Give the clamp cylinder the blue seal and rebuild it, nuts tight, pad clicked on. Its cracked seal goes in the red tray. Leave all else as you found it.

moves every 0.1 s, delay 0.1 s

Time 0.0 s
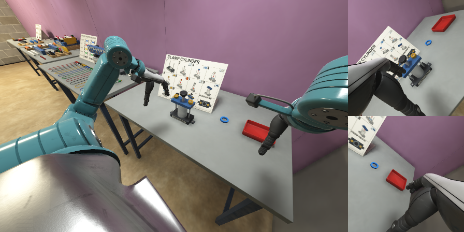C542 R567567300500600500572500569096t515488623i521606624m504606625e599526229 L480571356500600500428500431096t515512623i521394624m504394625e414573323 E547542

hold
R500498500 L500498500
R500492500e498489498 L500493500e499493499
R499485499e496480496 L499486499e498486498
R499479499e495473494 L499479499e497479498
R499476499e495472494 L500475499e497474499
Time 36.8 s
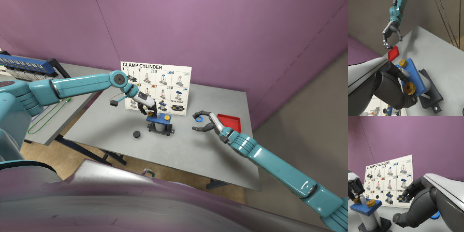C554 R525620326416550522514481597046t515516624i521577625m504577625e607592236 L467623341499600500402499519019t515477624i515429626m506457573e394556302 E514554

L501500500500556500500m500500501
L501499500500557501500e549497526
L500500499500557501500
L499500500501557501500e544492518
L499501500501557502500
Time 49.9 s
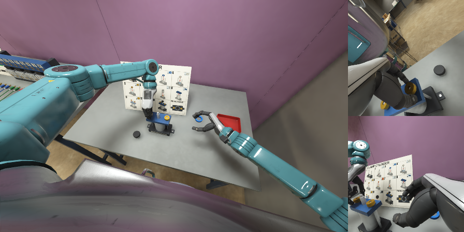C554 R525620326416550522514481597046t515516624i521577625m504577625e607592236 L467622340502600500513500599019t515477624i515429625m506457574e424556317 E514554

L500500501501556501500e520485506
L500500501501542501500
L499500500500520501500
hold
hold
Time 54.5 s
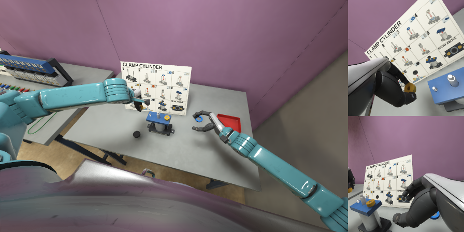C554 R525620326416550522514481597046t515516624i521577625m504577625e607592236 L454612343500600500507500400011t515471624i515436625m507455562e386559293 E514554

L489552503501506500500
L497554501500505500500
L500553500500504500500e508518500
L500550499500503500500
L501542499
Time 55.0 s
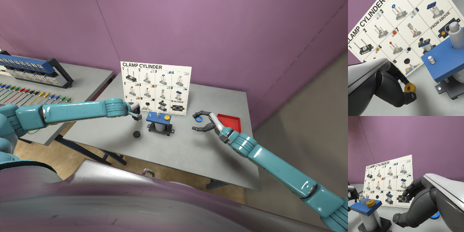C554 R525620326416550522514481597046t515516624i521577625m504577625e607592236 L447637345500600499495499400011t515471624i515436625m507455562e385564288 E514554

L501533499
L500523500
L500515500
L500508500t501484495i502514496
hold
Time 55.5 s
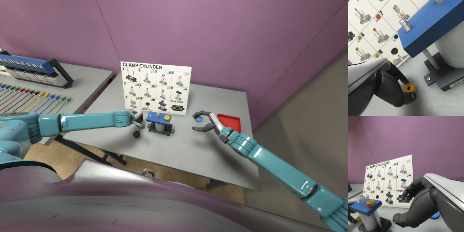C554 R525620326416550522514481597046t515516624i521577625m504577625e607592236 L447654345500600499494499400011t515471624i515436625m507455562e389572288 E514554

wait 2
Lt500493498i501508498
Lt500501500i500501500
Li500499500
Lt500501500i500498500
Lt500502500i500498500
Lt500502500i500497500
Lt500508500i500493500m500501504
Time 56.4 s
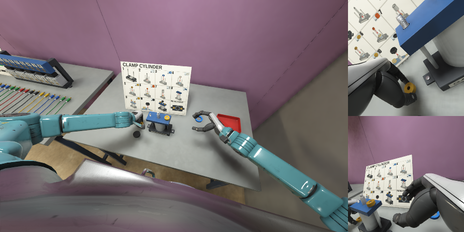C554 R525620326416550522514481597046t515516624i521577625m504577625e607592236 L447654345500600500494500400014t515473624i515433625m507455562e389572288 E514554

Lt500507500m500501506
Lm500499507
Lm500500506
Lm500500505
Lm500501504
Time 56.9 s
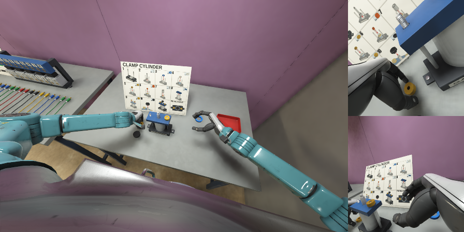C554 R525620326416550522514481597046t515516624i521577625m504577625e607592236 L447654345500600500494500400024t515480624i515426625m507456570e389572288 E514554

L500492500
L500479500
L500464500
L500453500
L500447500500504500500e486471500
